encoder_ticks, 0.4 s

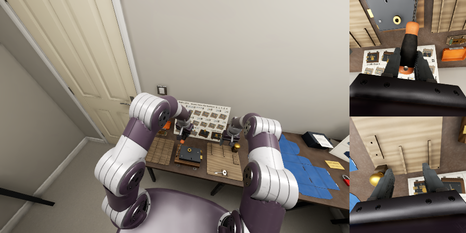R joints 6 43 26 69 0 41 -7, 537 -238 1031, 1 0 -100, -2 100 0, 60. L joints -18 17 27 94 1 28 -1, 485 50 1140, 23 -8 -97, 31 95 0, 32. Torso joints 869. Base. Camera 22 17 1748, 69 16 -70, 22 -98 0
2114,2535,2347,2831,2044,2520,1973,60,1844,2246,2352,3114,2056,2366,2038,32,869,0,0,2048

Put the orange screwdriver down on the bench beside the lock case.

2114,2532,2348,2834,2045,2519,1973,60,1892,2419,2282,2948,2108,2587,2141,20,869,0,0,2048
